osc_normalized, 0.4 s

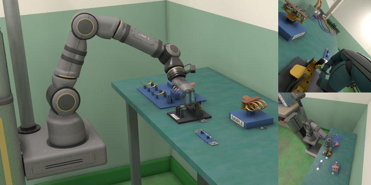R 449 -201 835, 4 -22 -97, -9 -97 22, 0, tips 15 31 90, 16 46 92, 6 36 58. Base. Camera -163 -1524 1399, 30 90 -32, 94 -33 -5

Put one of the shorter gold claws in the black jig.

[-0.001, -0.002, -0.020, 0.000, 0.000, 0.000, 1.00, 0.000, 0.000, 0.000, 0.000, 0.000, 0.000, 0.000, 0.000, 0.000, 0.000, 0.000, 0.000]
